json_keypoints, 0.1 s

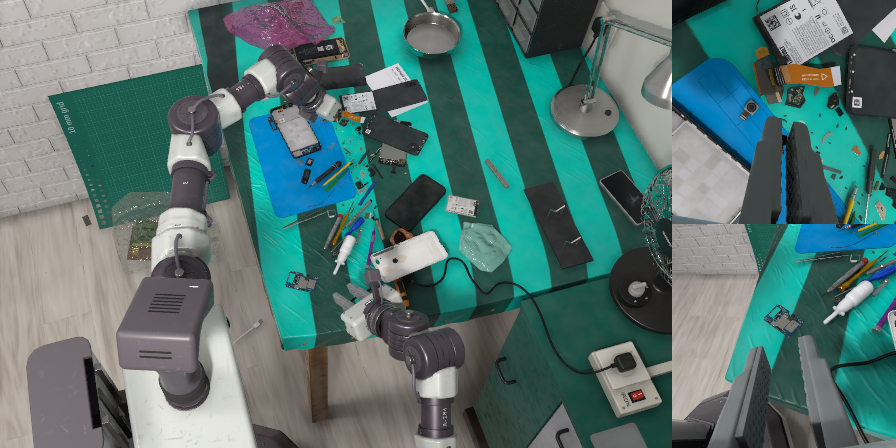R 366 217 139, -29 77 -57, 93 36 0, 24. L 490 721 46, 41 21 -89, 61 -79 10, 6. Camera 146 -448 1557, 15 49 -86, 96 -28 1
{"right": {"points": [401.3, 124.9, 207.9, 345.4, 209.0, 139.4, 386.6, 224.8, 139.3]}, "left": {"points": [440.3, 695.5, 152.2, 497.9, 710.7, 47.2, 481.7, 731.5, 44.7]}}

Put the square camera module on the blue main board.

{"right": {"points": [401.0, 125.1, 208.0, 345.2, 209.1, 139.4, 386.4, 224.9, 139.3]}, "left": {"points": [439.5, 665.8, 153.8, 491.8, 687.0, 47.2, 472.7, 703.8, 44.2]}}
